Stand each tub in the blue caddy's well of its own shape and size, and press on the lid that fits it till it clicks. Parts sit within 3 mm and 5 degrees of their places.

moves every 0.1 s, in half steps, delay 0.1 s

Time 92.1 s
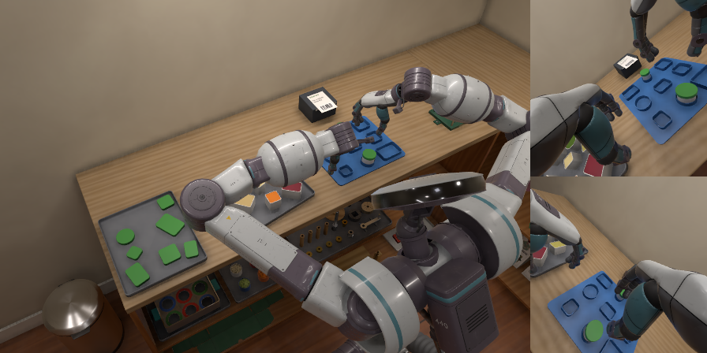C550 R578767537500600500426500567061t521517653i534598655m509599655e706754520 L539782506500600500531500405067t521486653i534398655m509398655e448733420

R410506477 L407502448500496500500e445514395
R410506477500500500500 L405500447498494501500
R409506480 L405500447498494501500
R409506480500502500500e404494540 L406500449498496501500e463518386
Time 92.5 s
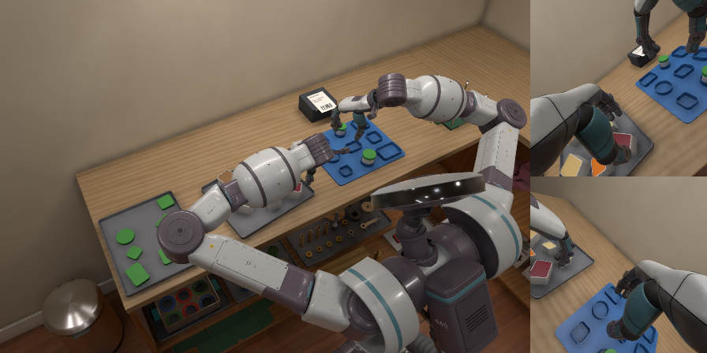C550 R559768533501600500426501567061t521517653i534598655m509599655e686754531 L519782495500600500534500406067t521486653i534398655m509398655e437737397

R408508478e408492535 L405502447498496501500e472516385
R408506478e405490530 L406500446500494500500e478518384
R410508477 L406502446499494498500e483524388
R411508479501502502500 L406500449500496500500e489520386
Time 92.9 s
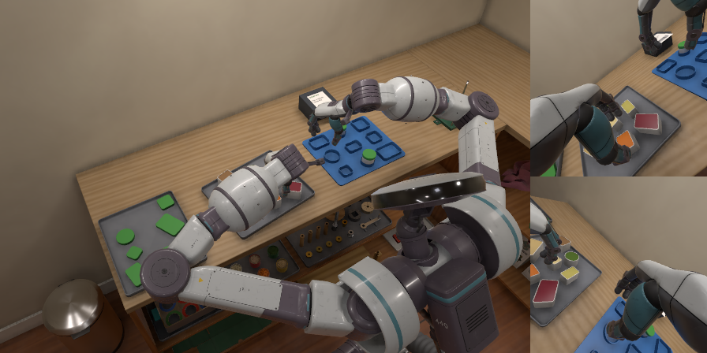C550 R539770528501600499427501568061t521517653i534598655m509599655e665752537 L499782483500600500537500407067t521486653i534398655m509398655e432741372

R409510480 L405500447498496501500
R409510480 L406500446498494501500
R410510477 L406500446500494500500
R410508477501502502500 L405500447500496500500
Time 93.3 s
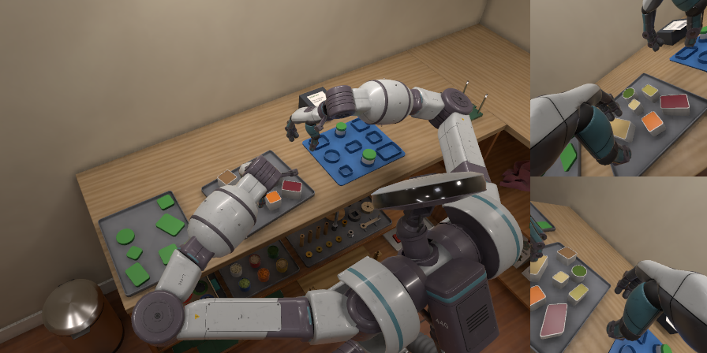C550 R519772523501600499427501569061t521517653i534598655m509599655e644752540 L479782472500600500540500409067t521486653i534398655m509398655e431747348

R409510480e407492500 L405500447500496500500e514516403
R409512480e410492496 L405500447500494500500e517510408
R411512479e409494491 L406500446500494500500
R411512479503502501500 L406500446500496500500
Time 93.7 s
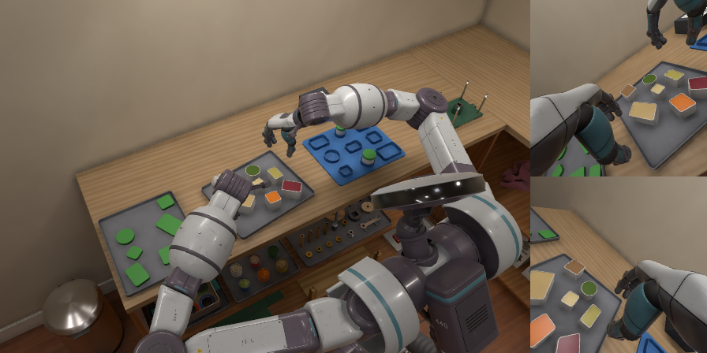C550 R502774519501600499428501569061t521517653i534599655m509599655e629751540 L461782462500600500543500410067t521486653i534398655m509398655e434749333

R411512479 L406502446500496500500
R409514480 L405500447498494501500
R411518479e418500479 L406500449499494503500
R412520480501502502500e421500477 L407506448501494502500
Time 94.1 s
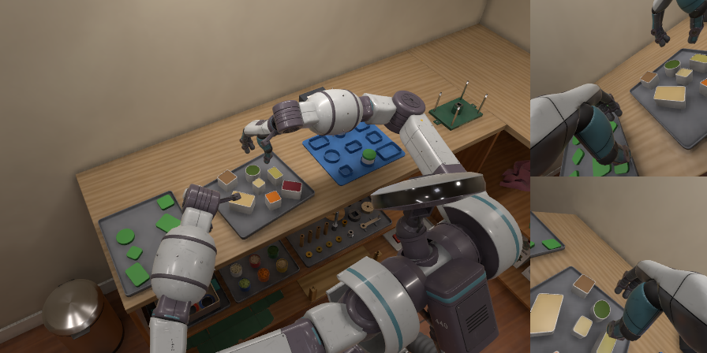C550 R483777514501600500429501570061t521517653i534599655m509599655e609751536 L441782450500600499546499411067t521486653i534398655m509398655e439753317

R412522480e425502475 L409514446
R416528480e425508472 L414530450500496500500
R423530483501502502500e435510473 L423548457500494500500
R438534488e450514477 L442560468
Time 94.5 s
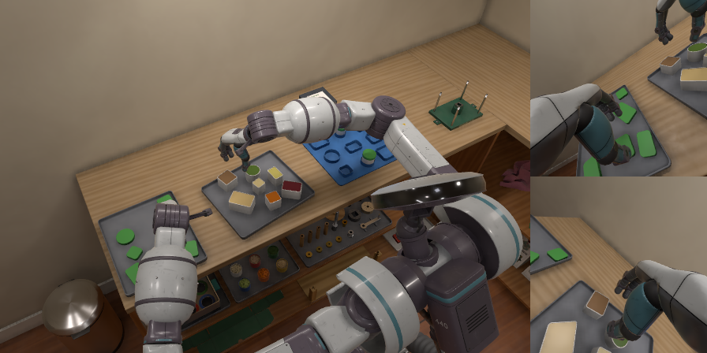C550 R462783509501600500430501571061t521517653i534599655m509599655e588752529 L420788439501600500550499413067t521486653i534398655m509398655e446756304

R459538491 L467562481499498503500
R479536497 L486554492
R494528499 L499538498
R501516502 L502522499
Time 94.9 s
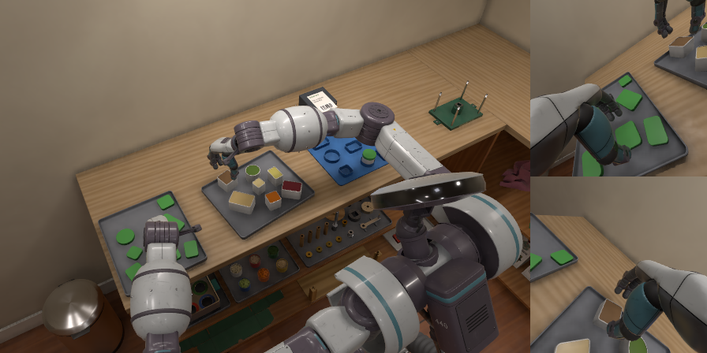C550 R456790508501600500430501571061t521517653i534599655m509599655e583755526 L415799436500600499550499414067t521486653i534398655m509398655e447757301

hold
hold
hold
hold
hold
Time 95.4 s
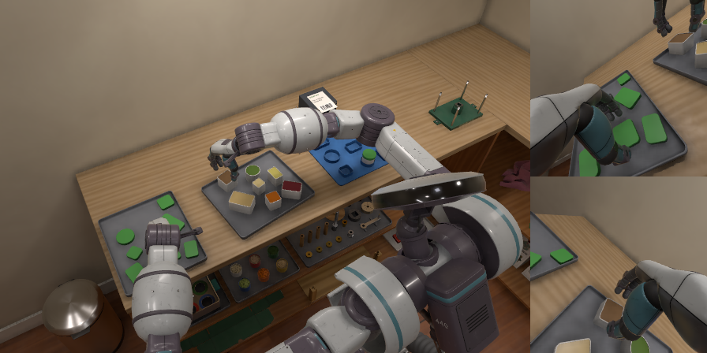C550 R456791508500600500430500571061t521517653i534599655m509599655e583756527 L415800436500600499550500414067t521486653i534398655m509398655e448757300

R500500500
L501498502
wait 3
R502510499 L499510498
R502522499500498500500 L496520498502502499500
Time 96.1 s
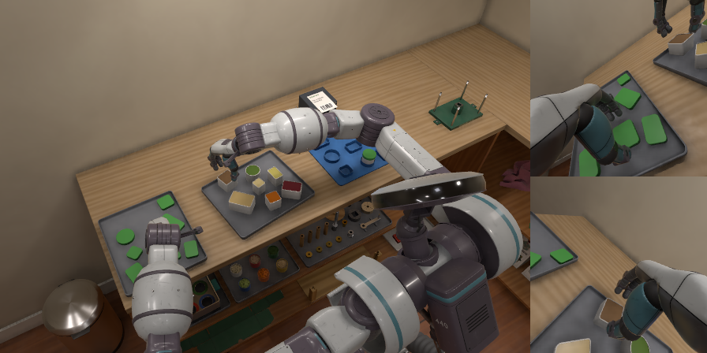C550 R456791508500600500430500571061t521517653i534599655m509599655e584757527 L415800436500600500550500414067t521486653i534398655m509398655e448757300

R502536499 L496528498
R500542500e504516502 L497528499
R500536500 L500524500
R500524500 L500518500
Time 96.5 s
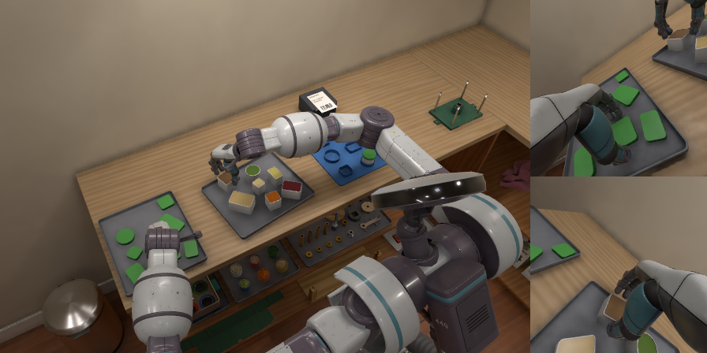C550 R457799508501600500429500571061t521517653i534599655m509599655e584761527 L415806436500600500550500413067t521486653i534398655m509398655e448758300

R500512500
hold
hold
Rt500503500i500498500m500498500 Lt500497500i500502500m500501500
Rt500507500i500494500m500494500 Lt500494500i500505500m500505500
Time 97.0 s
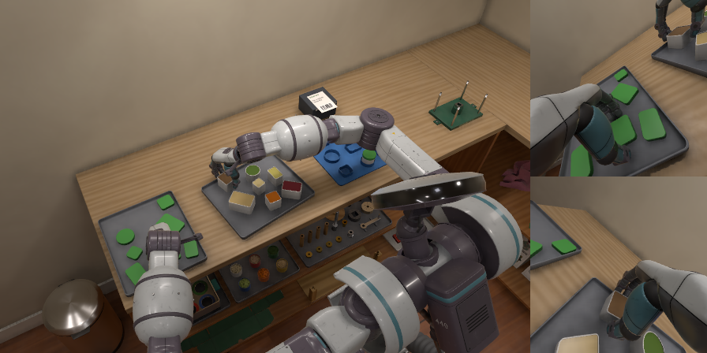C550 R457801508500600500429500571061t521517653i534598655m509599655e584762527 L415807436500600500550500413067t521485653i534398655m509398654e448758300

Rt500510500i500491500m500491500 Lt500490500i500509500m500508500
Rt500511500i500489500m500490500 Lt500488500i500510500m500511500
Rt501500500i500499500m500499500 L500506500t500488500i500511500m500512500
R500502500t501513498i499494499m500495498 Lt500499500i499500500m500499500
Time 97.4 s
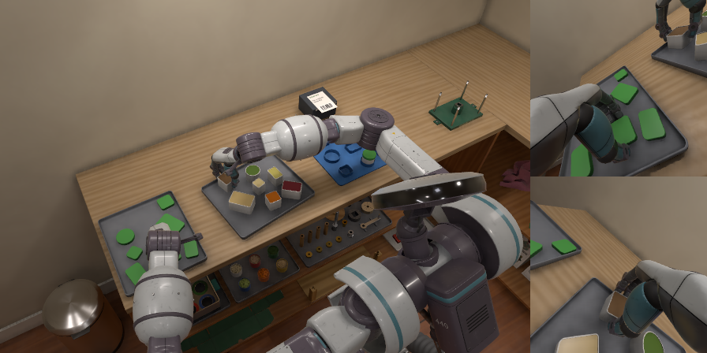C550 R457801508500600500429500571051t521521654i534593655m509593655e584761527 L415807436500600500550500413055t521482654i534407655m509406655e448758300

Rt502527494i498488497m500489496 Lt500496499i499500499m500500499
Rt503536490i498482495m499484494 Lm500499499
Lt501494499i500502499m500502499
Rt503536490i498480495m499482494 Li500503500
Ri498480496
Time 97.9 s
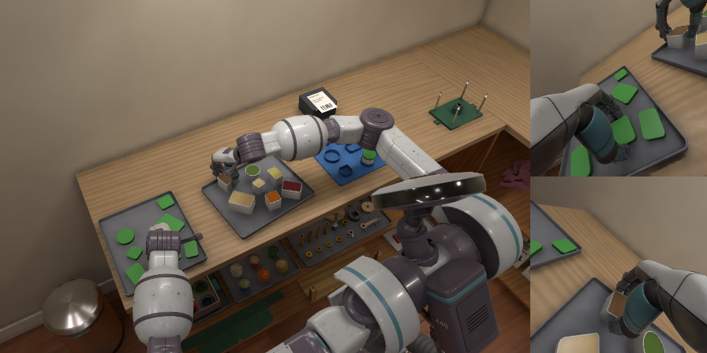C550 R457801508500600500429500571048t521524653i534592654m508592654e585762527 L415807436500600500550500413057t521482653i533405654m509404654e448758300

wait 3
R498496501 L500502500
R498484501 L500488500
R500466500 L500468500
R502438499 L505438504
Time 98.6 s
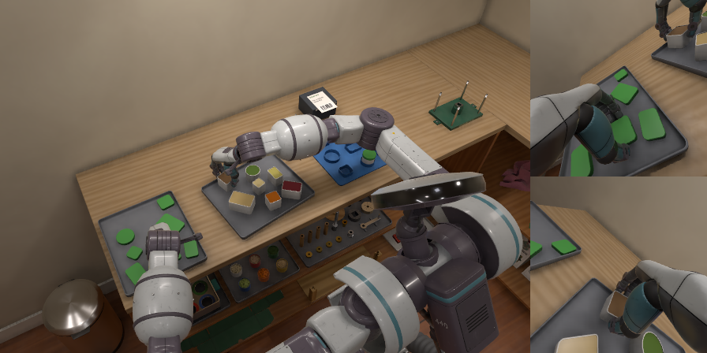C550 R456799508501600500429500571047t521524653i533592655m508592654e584760527 L415805436501600500550500413056t521481653i534405654m509405654e448758300

R506416501e496452498 L514414510
R526412514502504499500e519448507 L531408526
R550426530e542460518 L547416541
R573448544500506500500e565478527 L566438560
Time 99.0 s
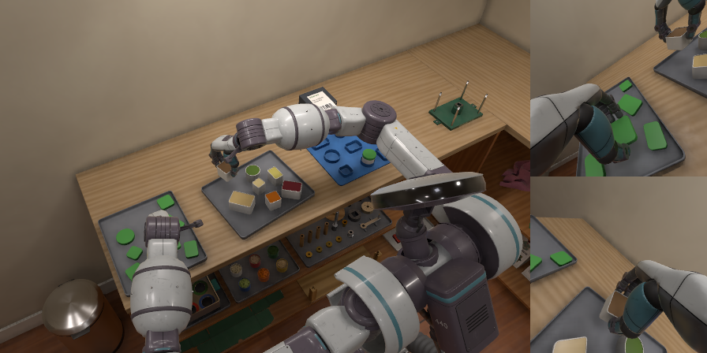C550 R460782510501600501430500572047t521524653i533592655m508592654e588751529 L419788439500600501550501413056t521481653i534405655m509405654e445756305

R585468552498506501500e580492532 L578460571
R589484555499506498500e587502532 L585480574e468482573
R590494552499506498500e587504528 L584492572e470480576
R589498550e592504525 L584494572e472480582
